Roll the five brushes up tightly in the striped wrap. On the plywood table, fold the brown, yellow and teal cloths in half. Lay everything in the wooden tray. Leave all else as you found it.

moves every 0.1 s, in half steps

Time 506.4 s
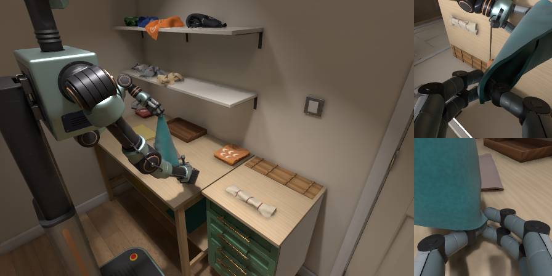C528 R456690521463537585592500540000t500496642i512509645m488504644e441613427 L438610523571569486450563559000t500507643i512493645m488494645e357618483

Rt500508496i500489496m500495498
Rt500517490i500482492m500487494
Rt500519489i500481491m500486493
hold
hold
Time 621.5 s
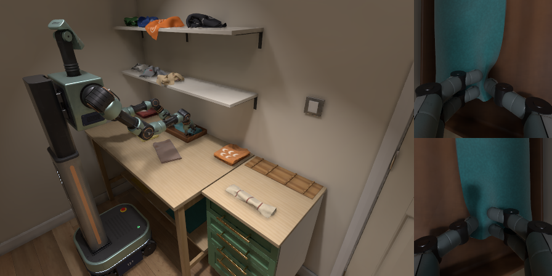C528 R464694637513583554561450561010t500486644i512513646m488514646e404642544 L423694676554583513439550438002t500510643i512491645m488490645e332644614

R501496501499500501500i500501500 Lt500506502i500494502m500496501
R501494501496500504500t500497501i500503501m500502501 L501496501t500507502m500495502
R503496503493500507500t500496501i500504501m500504501 L500496503498500504500t500505501i500496501m500497501
R503498503490500509500i500504501 L500496503494500508500
R501498501489500512500 L501498501490500509500
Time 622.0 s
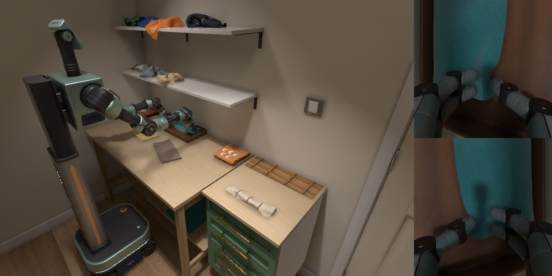C528 R465694638508587549564458564017t500483645i512516646m488517647e408638548 L423694676551585510437545437014t500517645i512485646m488485647e334641616

R501498499489500512500m500501500 L503500500488500511500
R501500499488500511500 L500500500489500512500
R500500500488500511500 L500500500489500512500
R500500500488500511500t500499501 L500500500488500511500t500500501
R500500497491500511500i500499500 L500500500488500511500
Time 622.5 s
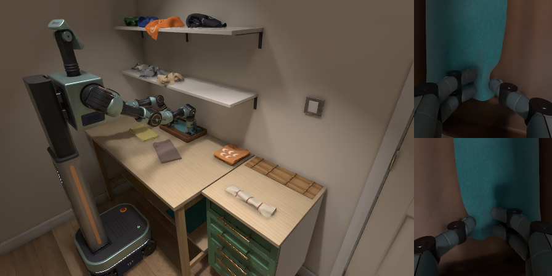C528 R465694638499592539568472568017t500483645i512517647m488517646e415626554 L424694677542591501433531433014t500516645i512485647m488485647e339632623

Rt500503499i500497499m500497499 L499500499493500507500t500497499i500503499m500503499
R496500496t500504499i500495499m500496499 L497500497t500500501i500501500m500501500
R495500494502500496500i500497499 L495500494501500499500t500497499i500502499m500503499
R495498494505500493500 L495500494503500497500t500495498i500504499m500505499
R492498494506500495500i500498500 L495500494504500496500t500493497i500506498m500507498
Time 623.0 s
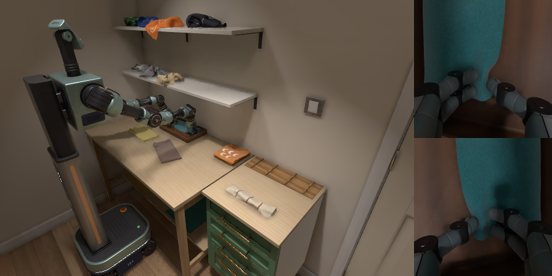C528 R465695638500592540567470568010t500486644i512513646m488515646e415627553 L424694676541591500433530432007t500512644i512488646m488487646e340631624

R493498495507500493500t500502499m500497499 L496498496506500495500t500496499i500503499m500505499
R495498494509500492500t500501500i500499500m500498500 L495500494506500495500t500495498i500504499m500505498
R495498494509500492500 L495498494507500493500m500505498
R496498496506500495500 L496498496505500493500m500506498
R497498497504500496500i500499500m500498500 L497498497503500495500
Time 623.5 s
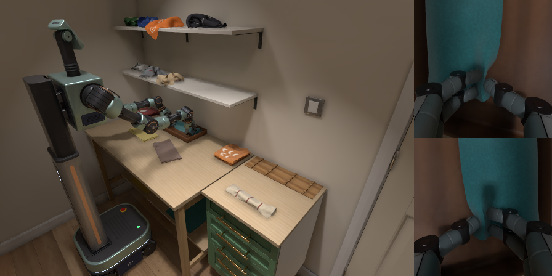C528 R464694637505589546565462565008t500487644i512512646m488513646e410635549 L423694676546589505435538434002t500509643i512491645m488489646e337637620

R497498497t500501500
Li500503499
Ri500499500 Lt500496499
Rt500501500m500499500
Rt500502499i500498499m500498499 Lt500494498i500505499m500507498
Rt500506498i500495498m500495498 Lt500486493i500511495m500513495
Rt500509496i500493497m500492497 Lt500480489i500516493m500519492
Ri500494498 Lt500479488i500516492
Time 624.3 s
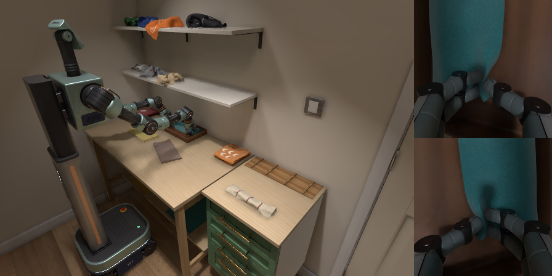C528 R464695637505588547565461565001t500491643i512509645m488509645e409636548 L423694676547588505435538434000t500508643i512493645m488490646e336638620

Rt500507497
Lm500518491
Ri500495498
hold
R499494499501500499500m500494498 L497494497501500499500
R499488499504500496500 L497488497504500496500
R497478497509500492500 L499478499508502491500
R497468497512498489500i500494498 L500468500511502488500
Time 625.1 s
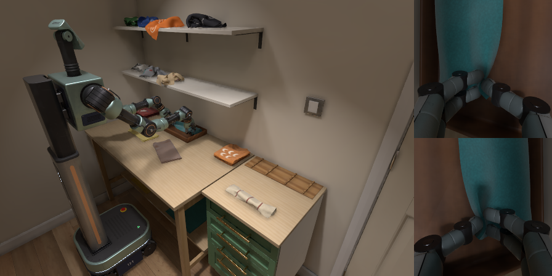C528 R464692637508586550564457564000t500491643i512508645m488509645e407639547 L423692676550587508436542436000t500507643i512493645m488491645e334640618

R499466499515498487500 L500466500512500487500
R499466501515498487500 L503466500512500484500m500517492
R501468501516500488500 L503466503512502484500
R503466503516500488500 L501466504512502484500
R501468501513498488500t500507497 L501468501512502487500
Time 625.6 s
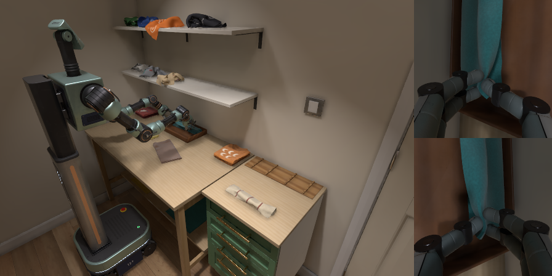C528 R465683638518576562557440557000t500491643i512508645m488509645e402645542 L424683677562576517443559443000t500506643i512493645m488491645e330645613

R503468503515498487500 L503466503514502485500
R503468503516498488500 L505468503512502484500
R504468504515498490500 L504470504511502485500
R504476502510498491500m500493498 L503476503509500489500
R501486501507500493500 L501484501506500492500
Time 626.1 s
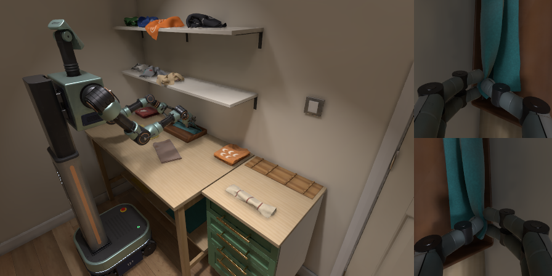C528 R466675639524566571549429550000t500492643i512508645m488509646e399648539 L426675678571566524450571450000t500506643i512493645m488491645e327648610

R500492500t500507497
R499496499501500499500
R499498499
hold
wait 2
R499494499501500499500 L499494499501500499500
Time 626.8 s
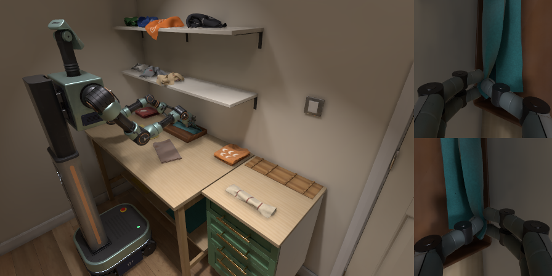C528 R466675639524565572549428549000t500492643i512508645m488509646e399648539 L426675678572566524451572451000t500506643i512493645m488492645e326648610

R500490500503498497500 L499490499503500497500
R500484500506498495500 L500482500505502493500
R501476499509500492500 L501476501508502491500
R501472501512500492500 L503470503509502489500
R503468503513498491500 L504468502511502488500
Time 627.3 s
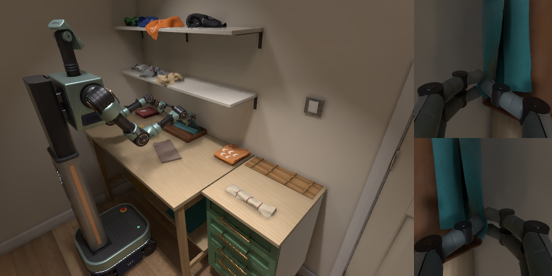C528 R467670640527559576545422545000t500492643i512508645m488509646e397649537 L426670679576560526455577455000t500506643i512493645m488492645e325649609

R503466503513498488500 L503466503512502487500
R503466503513498488500i500493498 L503468503512502487500
R503468503513498488500 L503468503512500487500
R505468503513498488500m500493497 L504468504512500487500i500516492
R504468504513498488500t500508497 L505466503512502487500
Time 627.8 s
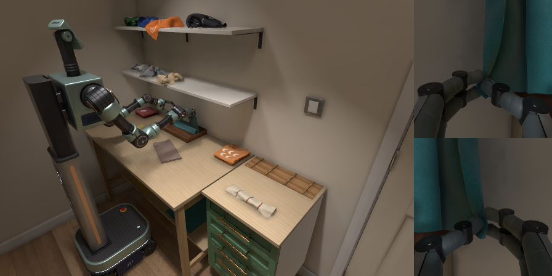C528 R468662641531546583535413535000t500492643i512508646m488509646e396650536 L428661680583547531465587465000t500506642i512493645m488491645e323651608

R505466503513498488500i500493497 L504466504511502488500
R504466504513500488500 L504466504512502487500
R504468504512500489500m500492497 L504468504512502487500
R504468504511498488500 L504468504512500487500
R507466505512498487500 L505466506512500487500
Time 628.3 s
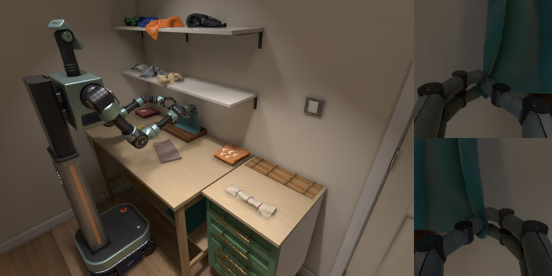C528 R470654643534534588526407526000t500492643i512508646m488509646e396651535 L429653682588534534474593474000t500506642i512493645m488491645e322651607

R507466505513500488500 L505468506511502488500
R505466506513498488500t500508497 L505466506512502487500
R504464504513498488500 L504464504512502487500
R504464502513498488500 L503464503512502487500
R501468501512498489500i500492497 L501466501512502489500
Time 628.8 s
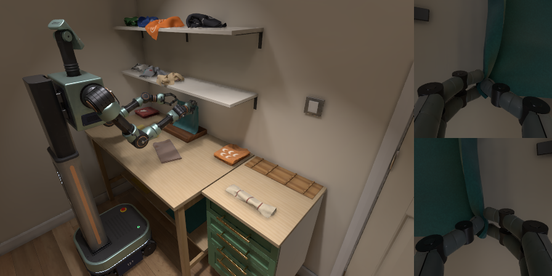C528 R472644645536518592513402514000t500493644i512508646m488509646e397651535 L431644684592518536486598486000t500506642i512493645m488491645e322651609

R500472500510498491500 L501472501509502492500
R500478500507498493500 L500480500505502493500
R500486500 L500486500503500495500
R500492500501500499500m500491496 L500492497503500497500
hold
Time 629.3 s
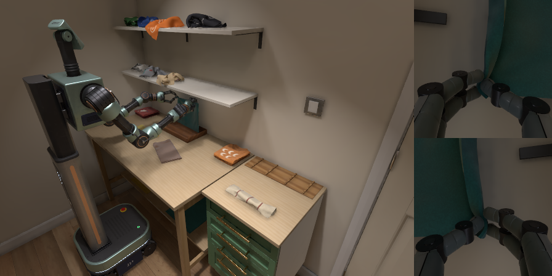C528 R472639645535511593508401509000t500493644i512509646m488509646e398650535 L432639684593512536491599491000t500506642i512493645m488491645e322651609

hold
hold
hold
hold
hold
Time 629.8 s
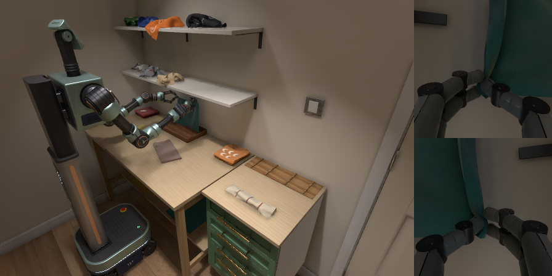C528 R472639645536511593508401509000t500493644i512509646m488509646e398650535 L432639684593511536491599492000t500506642i512493645m488491645e322651609

hold
hold
hold
hold
hold
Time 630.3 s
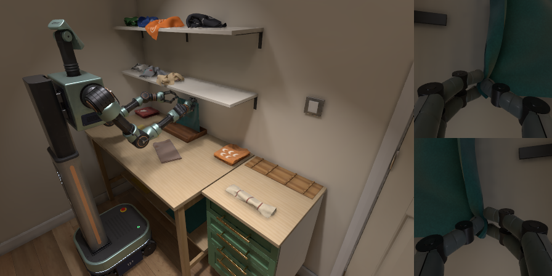C528 R472639645535511593508401509000t500493644i512509646m488509646e398650535 L432639684593511536491599492000t500506642i512493645m488491645e322651609

hold
hold
hold
hold
hold
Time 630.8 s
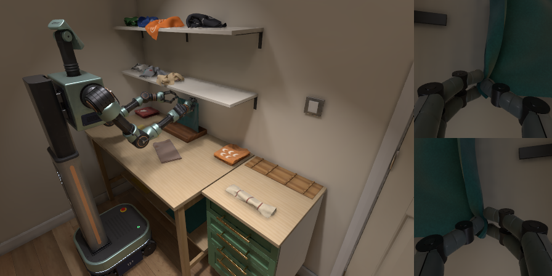C528 R472639645535511593508401509000t500493644i512509646m488509646e398650535 L432639684593511536491599492000t500506642i512493645m488491645e322651609

hold
hold
hold
R500498500 L500498500
R501500501 L503500503
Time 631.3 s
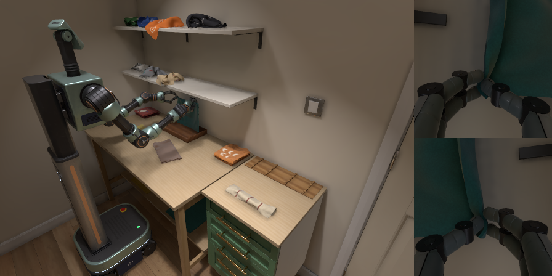C528 R472639645535511593508401509000t500493644i512509646m488509646e398650535 L432639684593511536491599492000t500506642i512493645m488491645e322651609

R505504506 L505504506
R507508507 L507506507
R500510500499500501500 L500510500499500501500
R491512490497500503500 L492514491497500503500
R485512484497500503500 L484514485496500504500
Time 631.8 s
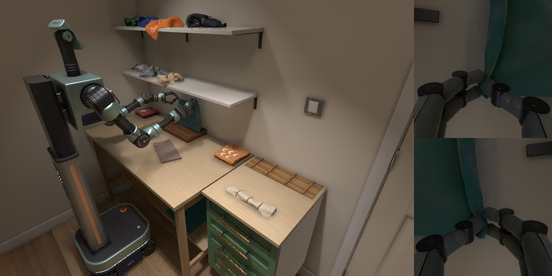C528 R473642646535513593509401510000t500493644i512509646m488509646e398650535 L433642685593513535490599490000t500506642i512493645m488491645e322651610

R484512482496500504500 L483510483496500504500
R484512485494500505500t500508496 L483512483495500507500
R484516485491500508500 L485514484494500508500
R485514486491500508500 L487514485491500508500
R485514486492500509500 L487514485490500509500
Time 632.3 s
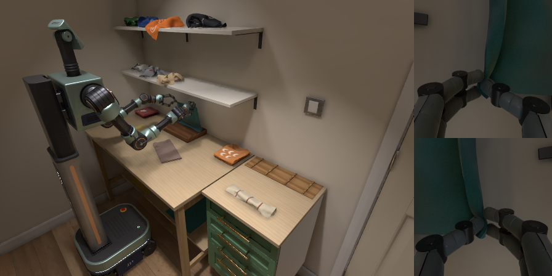C528 R469646642534521592515402516000t500492644i512508646m488509646e395652532 L429646681592521534484597484000t500506642i512493645m488491645e320653606

R485514486492500509500 L487514485491500508500
R487516485490500509500 L485514486491500508500
R487516485490500509500 L485516486491500511500
R487516488490500509500 L487516488491500511500
R488516487490500509500 L488516487490500509500
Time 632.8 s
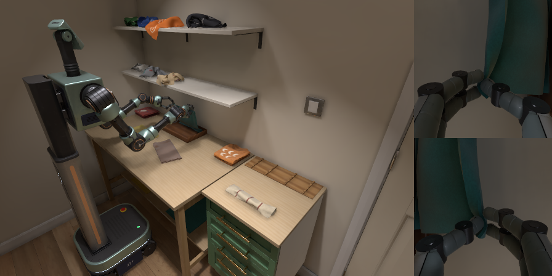C528 R465652639532531589524406525000t500492644i512508646m488509646e393653531 L425651678589532532475594476000t500506642i512493645m488492645e319654605

R488516487491500511500 L487516488490500509500
R489514488492500509500 L488514489492500509500
R491512490493500507500 L489512491492500509500
R493508493494500505500 L493508493494500505500
R496504496496500504500 L496504496497500503500
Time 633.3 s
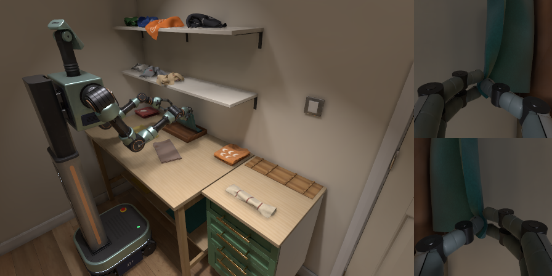C528 R463656636529540587531410531000t500492644i512508646m488509646e392654531 L423656675586541530468589469000t500506642i512493645m488492645e318654604

hold
hold
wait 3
R496500498 L497500497499500501500
R493502495497500503500 L495502494497500503500
R491506490494500505500 L492506491496500504500
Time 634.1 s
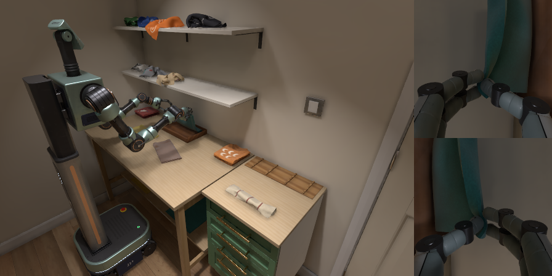C528 R462657636529543586533411533000t500492644i512508646m488509646e392654531 L422657675586543529467588467000t500506642i512493645m488492645e318654604

R489510488494500508500 L488512487493500507500
R487516485492500509500 L485516486490502509500
R485520484488500511500 L484518485489502512500
R484522485487500512500 L485520486489500512500
R485520486489500512500 L487520485488498513500
